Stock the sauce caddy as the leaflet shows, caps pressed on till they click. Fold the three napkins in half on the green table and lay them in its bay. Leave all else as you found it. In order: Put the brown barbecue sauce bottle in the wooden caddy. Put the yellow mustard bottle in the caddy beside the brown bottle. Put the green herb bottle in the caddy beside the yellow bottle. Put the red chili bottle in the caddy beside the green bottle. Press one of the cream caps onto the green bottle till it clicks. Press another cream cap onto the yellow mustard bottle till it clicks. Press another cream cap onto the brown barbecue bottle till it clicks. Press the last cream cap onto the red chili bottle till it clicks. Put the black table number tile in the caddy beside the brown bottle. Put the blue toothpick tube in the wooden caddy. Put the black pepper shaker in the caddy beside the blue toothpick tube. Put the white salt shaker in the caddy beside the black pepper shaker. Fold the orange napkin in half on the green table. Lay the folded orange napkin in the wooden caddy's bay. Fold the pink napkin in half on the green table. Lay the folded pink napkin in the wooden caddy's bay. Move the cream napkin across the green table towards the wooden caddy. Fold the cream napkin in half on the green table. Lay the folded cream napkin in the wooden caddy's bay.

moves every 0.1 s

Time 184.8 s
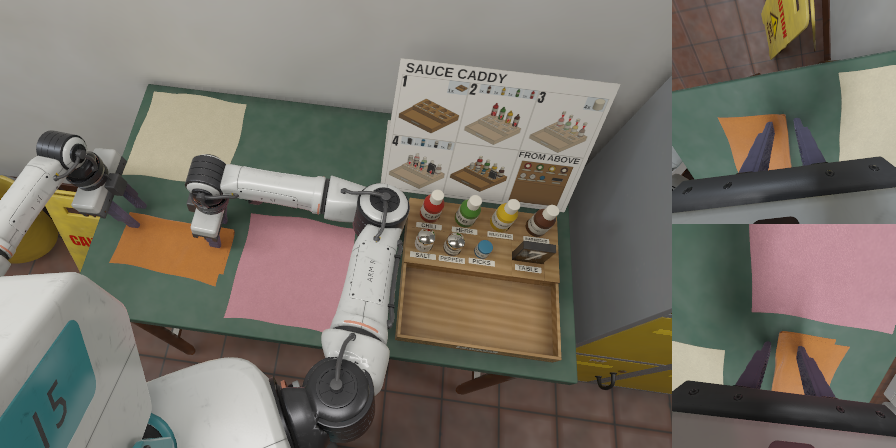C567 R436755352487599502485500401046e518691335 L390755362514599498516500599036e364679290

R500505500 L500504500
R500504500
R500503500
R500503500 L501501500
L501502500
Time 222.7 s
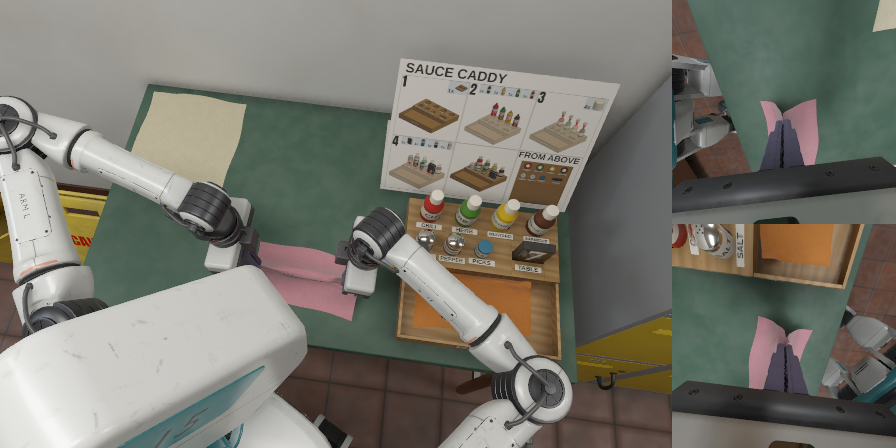C567 R507737320486599502485500401002e567680264 L460737327514599499515499599002e380659353

R513483489 L512483489e516486502
R512484489 L513484489
R512484488 L513484489
R512485490 L511485489
R510487491 L510487491
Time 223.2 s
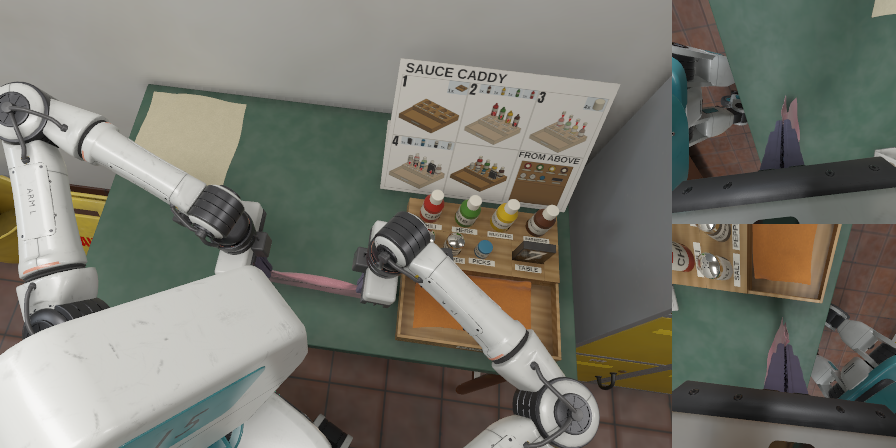C567 R513728314486599502485500401002e572676258 L467728321514599499515499599002e390651354

R507490493 L508490493
R505493495 L505493495
L502497498
hold
R500500500
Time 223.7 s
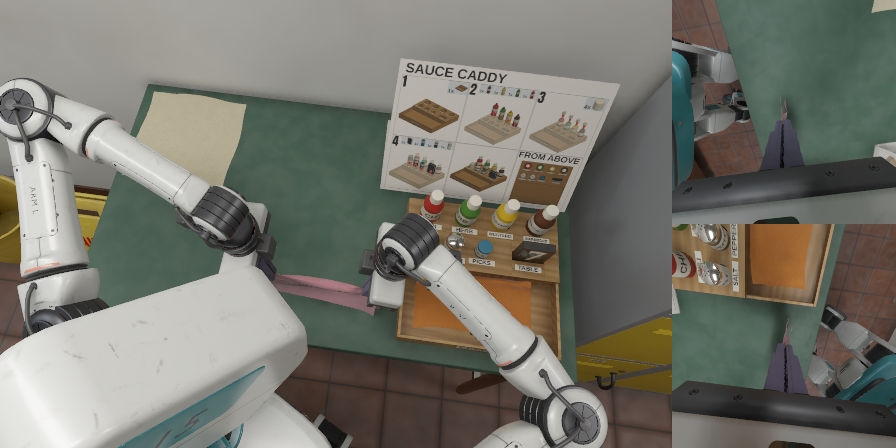C567 R515726312486599502485500401002e573674255 L469726320514599498515500599002e393649354

hold
hold
hold
hold
hold
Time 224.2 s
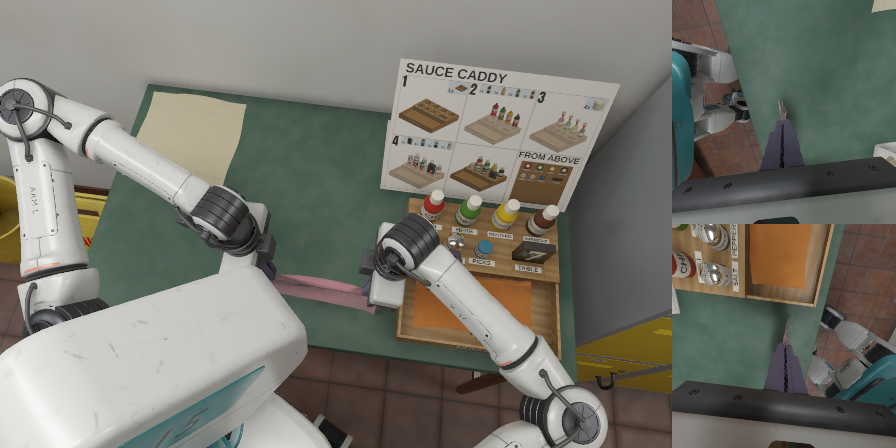C567 R515726312486599502485500401002e573674255 L469726320514599498515500599002e393649354

hold
hold
hold
hold
hold
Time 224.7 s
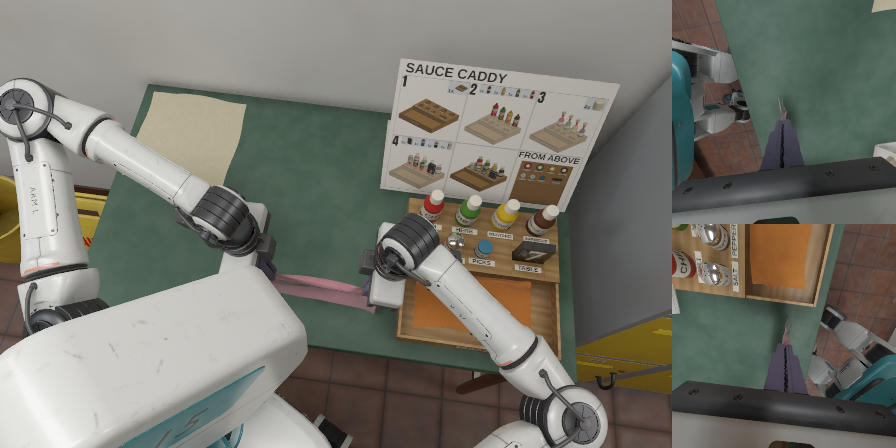C567 R515726312486599502485500401002e573674255 L469726320514599498515500599002e393649354

hold
hold
hold
hold
hold
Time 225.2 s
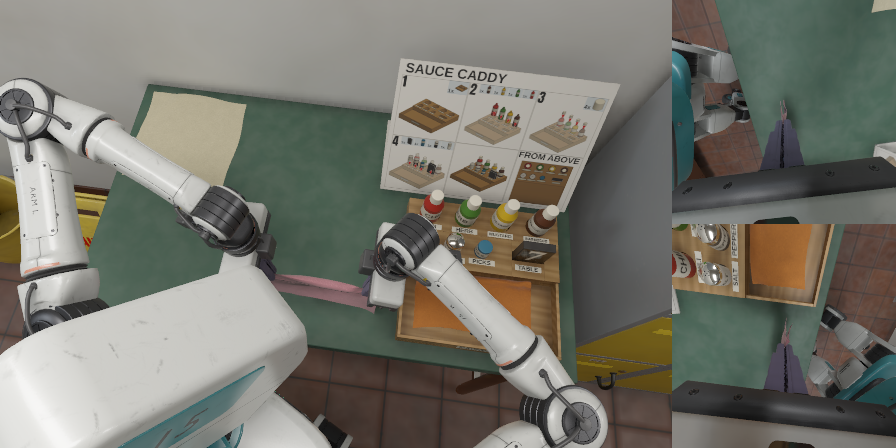C567 R515726312486599502485500401002e573674255 L469726320514599498515500599002e393649354

hold
hold
hold
hold
R501503504 L501502504
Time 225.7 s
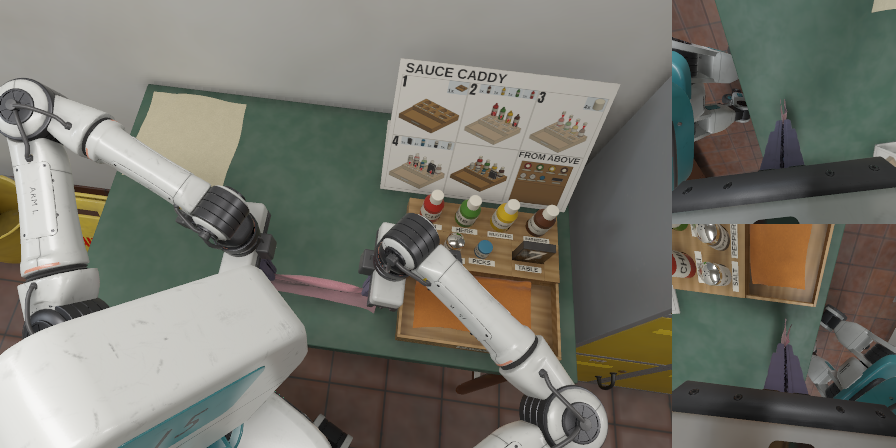C567 R515726312486599502485500401002e573674255 L469726320514599498515500599002e393649354

R502506509500499500500 L501505509
R502508513 L502508513500499500500
R502509516 L502510514
R502510517 L502511515
R502511517 L502511516
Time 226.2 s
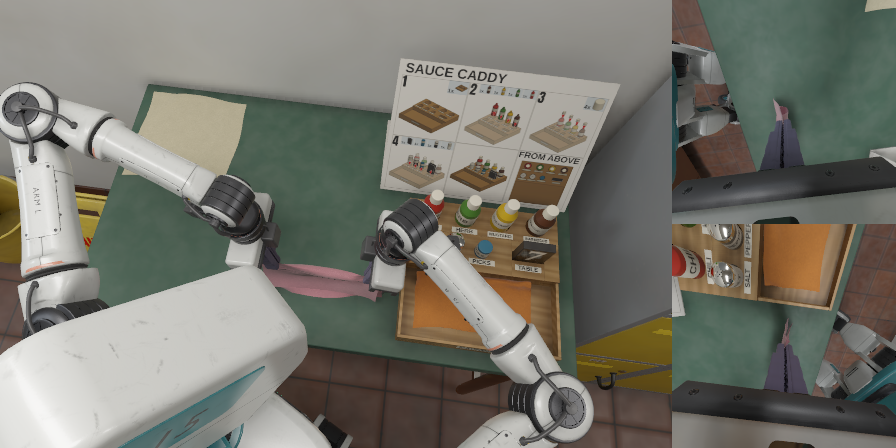C567 R516731320486599501486499401002e571676259 L470731327514599498514500599002e391653355

R502511516 L502511516
R502511515 L502511515
R502511515501499499500 L502511515
R502512515 L502512514500499500500
R502513515 L502513514e500503501
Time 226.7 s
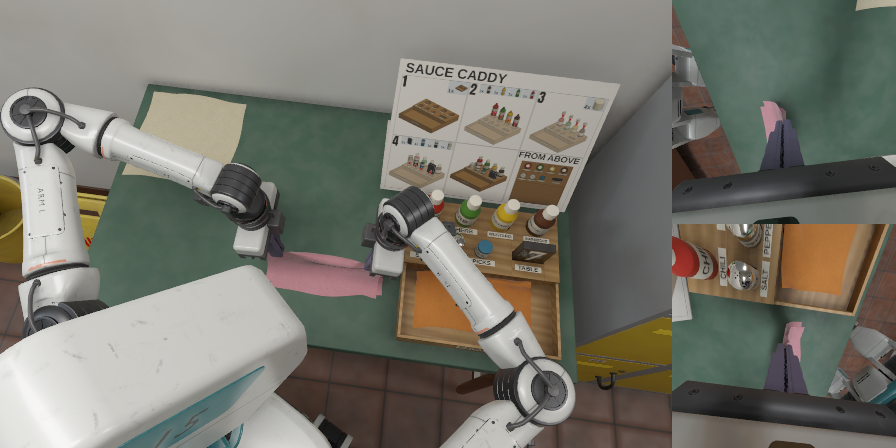C567 R517737329487599502487500401002e567679264 L471737336514599498513500599002e390657356

R502513514 L502513514
R502513514 L502512514
R502513514 L502512514
R502513514 L501513514
R501513514 L502513514
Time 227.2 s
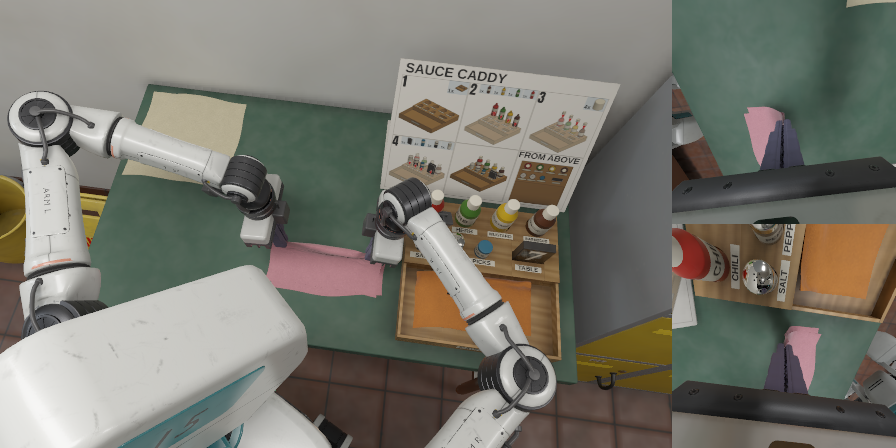C567 R518745337487599502486500401002e563682268 L472745344513599498513500599002e390660357

R502513514 L502513514
R502512514 L502513514
R502512514 L502513513
R501512513 L502511512
R501509510 L501509510
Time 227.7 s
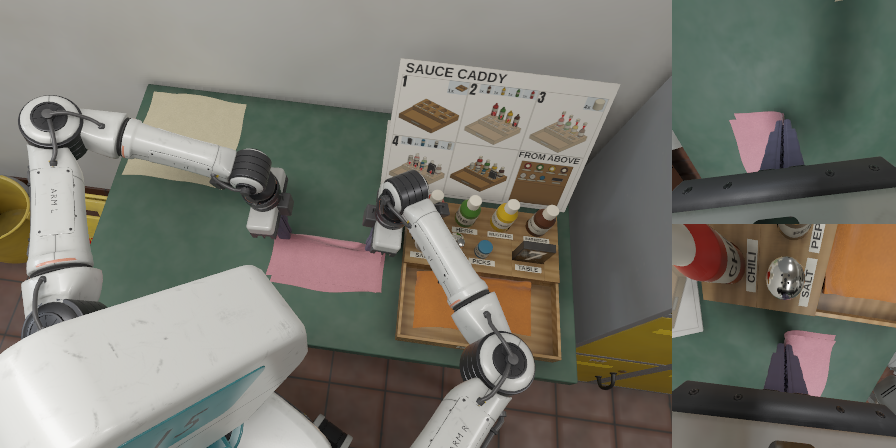C567 R519752344487599502487500401002e557685273 L473752351514599498513500599002e392664357

R501506506 L500506507
R501503503 L500503503
hold
hold
hold
R500500501500500500518 L501500501500500500518
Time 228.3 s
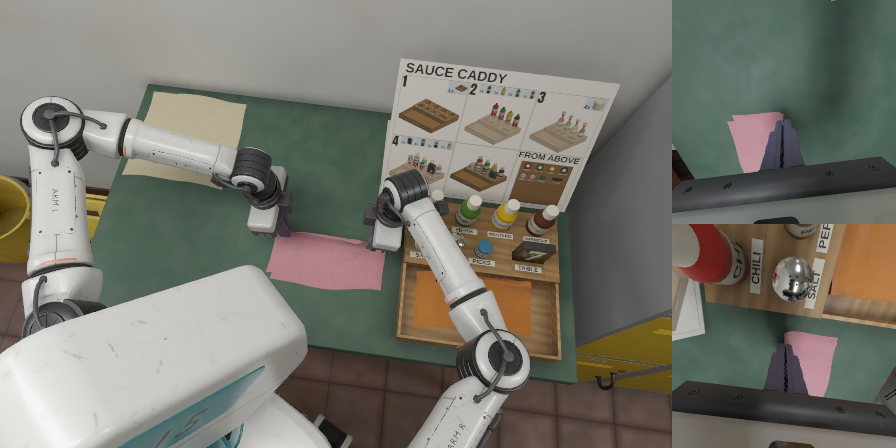C567 R520753345487599502486500401002e556686274 L473753352514599499513500599002e392665358

R500500503500500500534 L501500503500500500534
R500500505 L501500504
R501500505 L500500505
R501499505 L501500505
R501499505 L501500504
